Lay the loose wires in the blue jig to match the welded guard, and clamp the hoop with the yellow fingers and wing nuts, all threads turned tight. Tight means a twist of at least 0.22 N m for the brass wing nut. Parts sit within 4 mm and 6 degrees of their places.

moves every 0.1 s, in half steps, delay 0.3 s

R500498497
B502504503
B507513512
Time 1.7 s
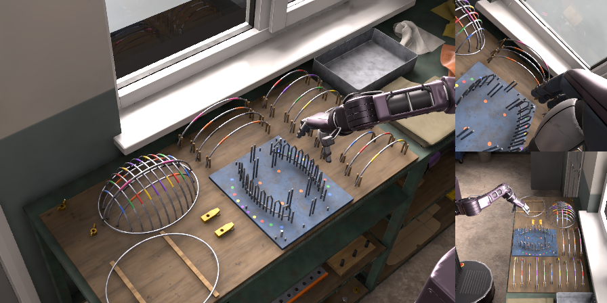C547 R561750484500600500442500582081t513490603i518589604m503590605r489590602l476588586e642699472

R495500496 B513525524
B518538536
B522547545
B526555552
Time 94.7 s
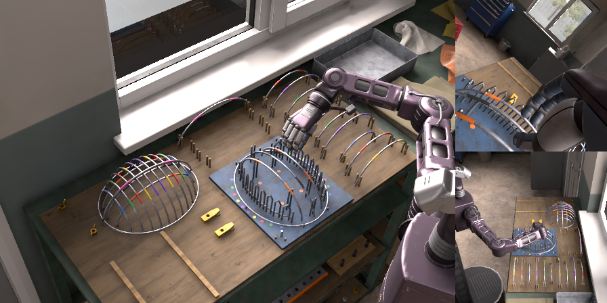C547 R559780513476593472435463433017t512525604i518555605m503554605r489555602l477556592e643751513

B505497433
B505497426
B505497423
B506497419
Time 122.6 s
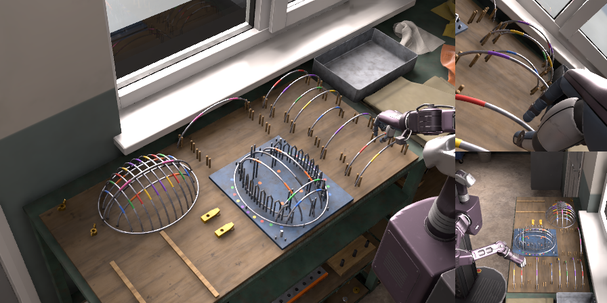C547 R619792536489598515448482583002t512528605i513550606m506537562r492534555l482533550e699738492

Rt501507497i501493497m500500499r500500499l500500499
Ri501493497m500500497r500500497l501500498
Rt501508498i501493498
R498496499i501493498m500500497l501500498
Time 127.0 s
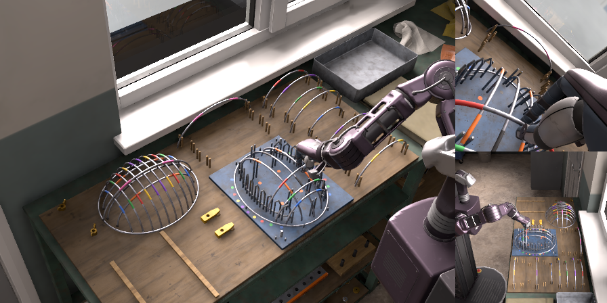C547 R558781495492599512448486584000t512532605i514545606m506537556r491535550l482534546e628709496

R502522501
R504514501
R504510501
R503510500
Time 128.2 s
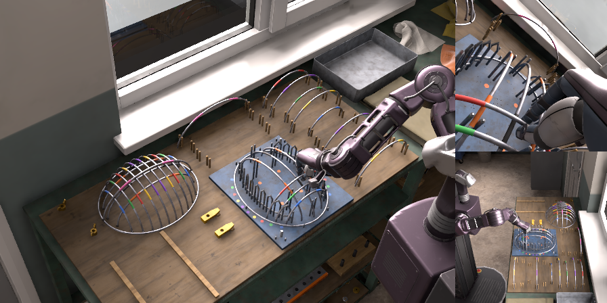C547 R559790496492599512448486584000t512533605i514545606m506537556r491535550l482534546e626715499

Rt500499500i500499500
Rt500498500i500502500
Rt500496500i499504500
R498498499t500493500i499508499m500500502r500500501l500500501
R498494499i499510498m500499504r500500502l500499502
R501472498t500498500i499505499m500500504r500500503l500499503e510476490
R509450502i500502500m500499503l501499503e529462487
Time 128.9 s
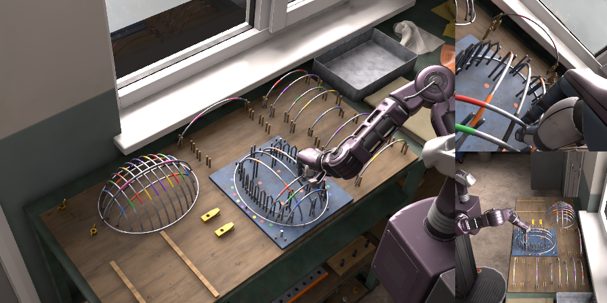C547 R559790496492599512448486584000t512529605i513546606m506537556r491535550l482534546e626715499

R544444519m500500502r500500502e569462495
R583456538502498501500i500499500r500500502e611474506
R613474555m500500501l500500501e640492512
R625488559502500501500e653508507
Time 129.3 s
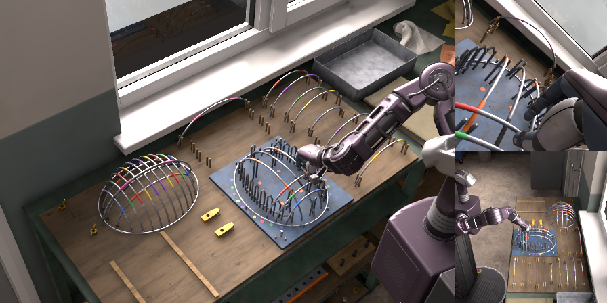C547 R561784496492599512448486584007t512526605i513553606m506536561r491534553l482533549e632709497

R628496559r500499501
R626498558503500500500e668554491
R625496559e674582481
R627498560e670602464
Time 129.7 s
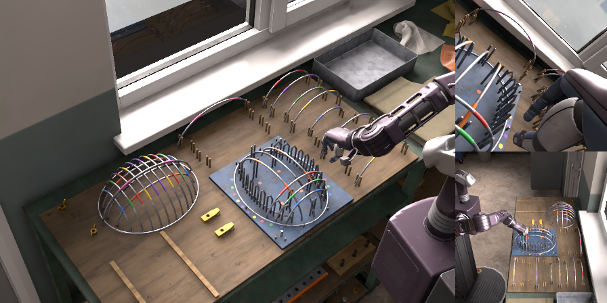C547 R583779507491599513448484584006t512526605i513553605m506536562r491534555l482532550e662710499

R625498559503502500500e652604444
R618502556e626600435
R591512541
R556522526
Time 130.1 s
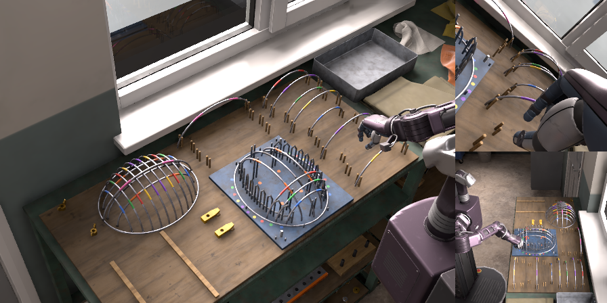C547 R609778520490599514448483584006t512526605i513553605m506536562r491533555l482532550e695728492

R525520513
hold
hold
hold
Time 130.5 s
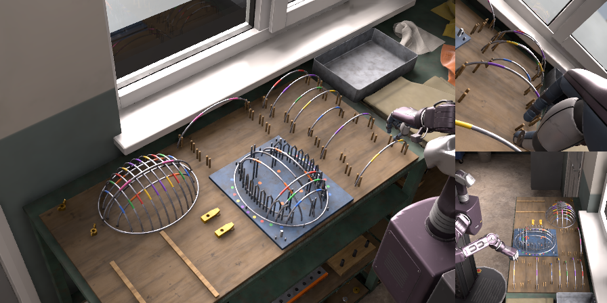C547 R625781527490598515448482584006t512526605i513553605m506536562r491533555l482532550e707739484

hold
hold
R497498497
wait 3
R498516499
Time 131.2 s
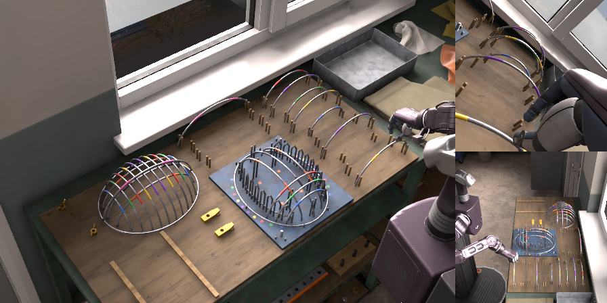C547 R626782527491598515448482584006t512526605i513553605m506536562r491533555l482532550e707739484

R498534499
R500546500
R500540500502498501500
R498526499e504518498
R498510499e504514498
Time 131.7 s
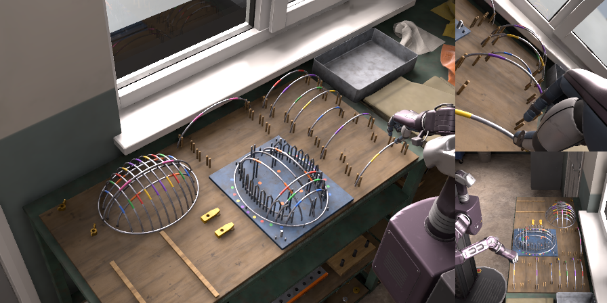C547 R626786527491598515448482584006t512526605i513553605m506536562r491533555l482532550e707741484

hold
hold
hold
hold
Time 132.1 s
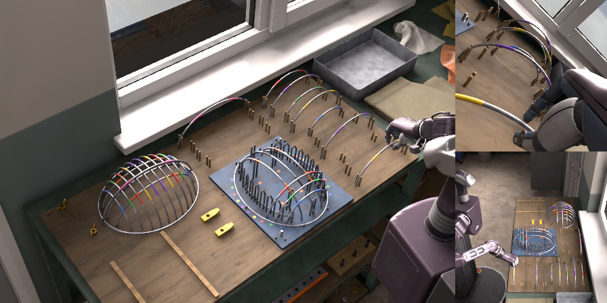C547 R626791527490598515448481583006t512526605i513553605m506536562r491533555l482532550e708744484

Rt501507500i501495500
R498500499
Rt500507500i500494500
R498502499t500506499i501494500
hold
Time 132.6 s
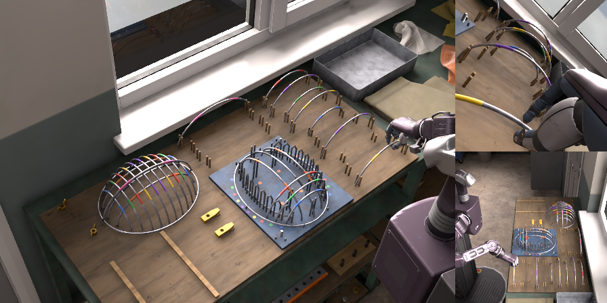C547 R626791528490598516448481583000t513530605i513549606m506536562r491533555l482532550e708744484

Rt500506498i501494498r500500499l500500499
Rt501507497i501493496m500500498r500500498l501500498
Rt501509498i501491497m500500497r500500497
Rl501500498
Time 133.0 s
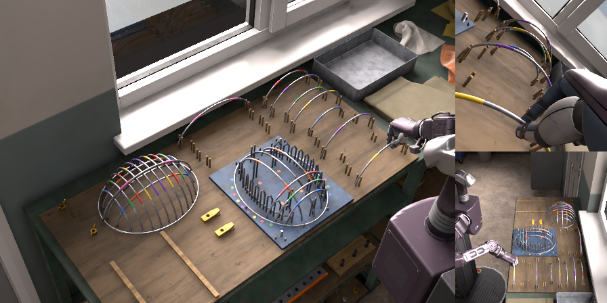C547 R626791528490598515448481583000t513533605i514547607m506536562r491533555l482532550e708744484

Rm500500497r500500498l500500498
R498496499
R498488499
R498478499m500501498r500501498l500501499
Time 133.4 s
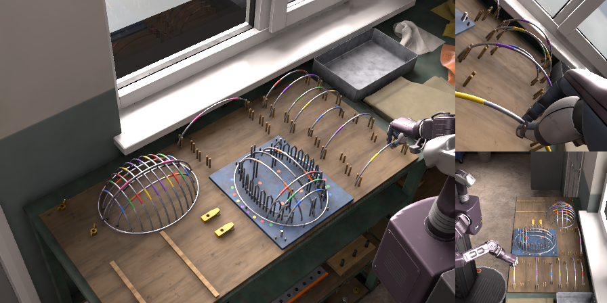C547 R626791528490598515448482583000t513534605i513547606m506536558r492533552l482533547e708744484

R497462497
R497450497
R498450499
R498460499
